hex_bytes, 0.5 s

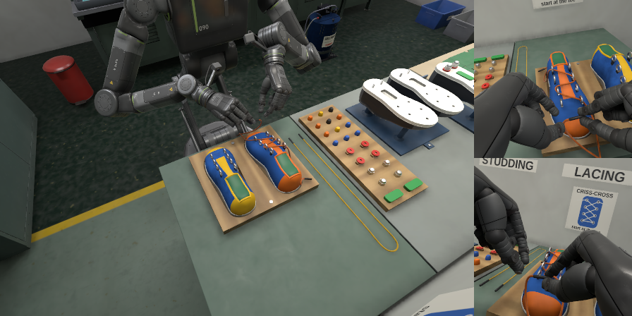R 22 506 529, 74 63 -22, 34 -64 -69, 0, tips 15 37 125, 17 52 126, 6 44 65, -10 42 58, -22 41 53. L 66 492 556, -39 84 -37, -56 10 82, 3, tips 15 -34 124, 16 -60 126, 6 -44 74, -10 -41 66, -21 -39 59. Base. Camera 604, -3 80 61, 100 4 0

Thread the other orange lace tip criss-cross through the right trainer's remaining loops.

800800800800800800FE780080080080080080080080080080080080080080080088B7F392C7CA7DC860F57800800800800800800800800800800800800800800800800800800
